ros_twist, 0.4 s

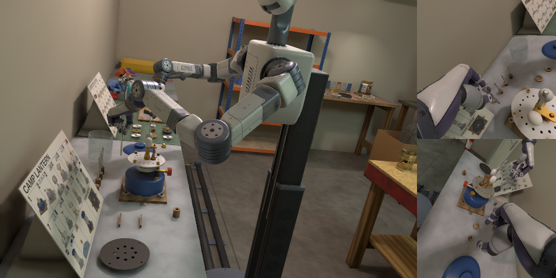R 445 -274 1062, -1 0 -100, 26 97 0, 28, tips 15 17 125, 15 76 125, 6 44 74, -10 40 66, -21 39 59. L 574 46 1081, -6 -20 -98, -84 54 -6, 0, tips 15 -38 124, 16 -55 126, 7 -43 70, -10 -40 62, -22 -40 56. Base. Camera 513 1325 1538, -19 -92 -33, -98 14 15

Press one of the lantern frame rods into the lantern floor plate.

right_twist: {linear: {x: 0.000, y: 0.000, z: 0.000}, angular: {x: 0.00, y: 0.00, z: 0.00}}
right_gripper: {position: 0.028}
right_thumb: {thumb_x: 0.000, thumb_y: 0.000, thumb_z: 0.000}
right_index: {index_x: 0.000, index_y: 0.000, index_z: 0.000}
right_middle: {middle_x: 0.000, middle_y: 0.000, middle_z: 0.000}
right_ring: {ring_x: 0.000, ring_y: 0.000, ring_z: 0.000}
right_little: {little_x: 0.000, little_y: 0.000, little_z: 0.000}
left_twist: {linear: {x: -0.114, y: 0.002, z: -0.034}, angular: {x: -0.01, y: -0.01, z: -0.25}}
left_gripper: {position: 0.001}
left_thumb: {thumb_x: 0.002, thumb_y: 0.002, thumb_z: 0.002}
left_index: {index_x: 0.002, index_y: -0.004, index_z: 0.000}
left_middle: {middle_x: 0.000, middle_y: 0.000, middle_z: 0.003}
left_ring: {ring_x: 0.001, ring_y: -0.002, ring_z: -0.001}
left_little: {little_x: 0.000, little_y: 0.000, little_z: 0.000}
cmd_vel: {linear: {x: 0.000, y: 0.000}, angular: {z: 0.000}}
